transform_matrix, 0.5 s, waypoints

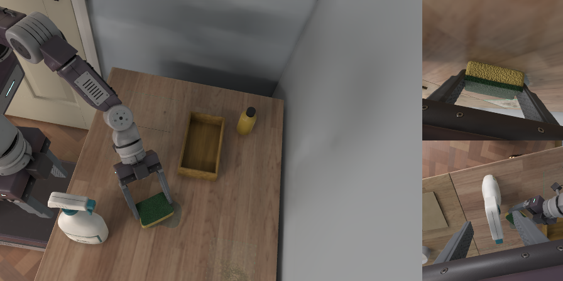R 459 -257 301, 17 0 -98, -2 100 0, 70. L 625 -162 23, 45 -59 -67, 80 60 0, 84. Camera 704 -459 960, 5 49 -87, 98 14 13
right matrix: -0.985 -0.017 0.173 0.459 -0.017 1.000 0.002 -0.257 -0.173 -0.001 -0.985 0.301; gripper: 0.070
left matrix: -0.401 0.797 0.452 0.625 0.532 0.604 -0.593 -0.162 -0.746 0.003 -0.666 0.023; gripper: 0.084

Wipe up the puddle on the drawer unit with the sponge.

right matrix: -0.987 -0.013 0.158 0.460 -0.013 1.000 -0.001 -0.257 -0.158 -0.003 -0.987 0.301
left matrix: -0.428 0.766 0.479 0.648 0.513 0.642 -0.569 -0.169 -0.744 0.002 -0.668 0.041; gripper: 0.083
